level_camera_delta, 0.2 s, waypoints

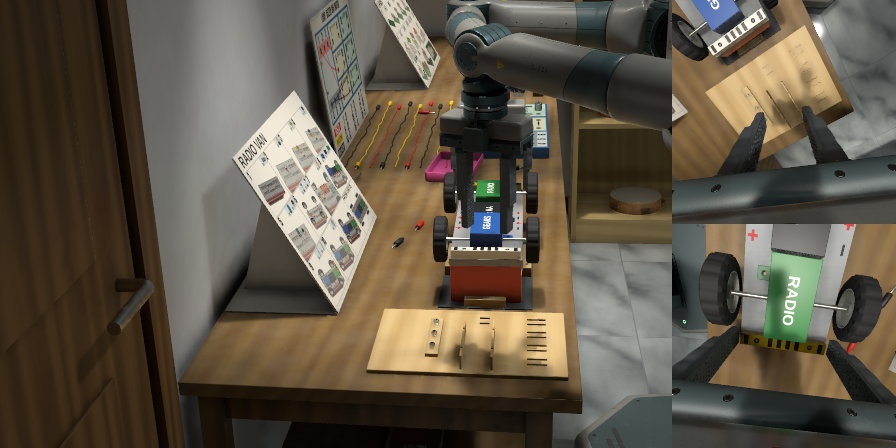R 271 655 1876, 0 100 0, -98 0 18, 124. L 196 550 1403, 1 100 0, 84 -1 -55, 52. Base. Camera 760, -2 36 93, 100 6 0

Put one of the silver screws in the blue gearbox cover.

R500488501500501499500 L463553529500540501470 B500500500
